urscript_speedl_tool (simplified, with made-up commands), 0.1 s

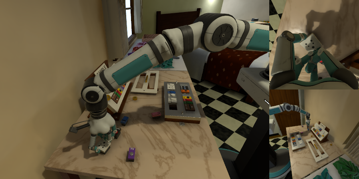R -147 481 396, 0 100 0, 45 0 89, 36, tips 0 -47 147, -20 7 90, 8 13 147, -9 13 148, 14 4 117. Base. Camera 1294, -2 51 86, 100 5 0

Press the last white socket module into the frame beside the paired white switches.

speedl(in_tool([0.000, 0.000, 0.000, 0.00, 0.00, 0.00]), a=5)
rq_move(221)
set_thumb([0.000, 0.000, 0.000])
set_index([0.000, 0.000, 0.000])
set_middle([0.009, -0.013, -0.003])
set_ring([0.001, -0.023, -0.013])
set_little([0.000, 0.000, 0.000])
set_base([0.000, 0.000, 0.00])
